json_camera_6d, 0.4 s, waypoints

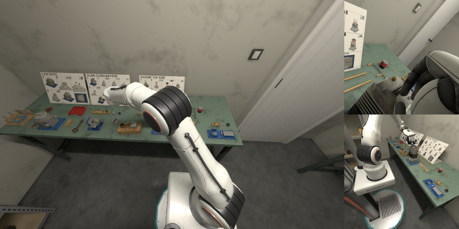R -112 -30 800, 27 55 79, 89 -46 2, 3, tips 25 48 154, 25 85 156, 9 61 105, -14 57 94, -31 56 84. Base. Head 3 49. Camera 1634, 0 -65 -76
{"arm": {"position": [-0.112, -0.030, 0.800], "rotation": [-0.379, -0.695, 0.611, 0.885, -0.465, 0.021], "gripper": 0.003, "thumb": [0.025, 0.048, 0.154], "index": [0.025, 0.085, 0.156], "middle": [0.009, 0.061, 0.105], "ring": [-0.014, 0.057, 0.094], "little": [-0.031, 0.056, 0.084]}, "base": [0.000, 0.000, 0.000], "head": [0.053, 0.862]}

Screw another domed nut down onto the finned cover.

{"arm": {"position": [-0.112, -0.034, 0.802], "rotation": [-0.861, -0.386, 0.332, 0.485, -0.820, 0.303], "gripper": 0.004, "thumb": [0.025, 0.049, 0.154], "index": [0.025, 0.085, 0.156], "middle": [0.009, 0.062, 0.105], "ring": [-0.014, 0.057, 0.094], "little": [-0.031, 0.056, 0.084]}, "base": [0.000, 0.000, 0.000], "head": [0.053, 0.862]}
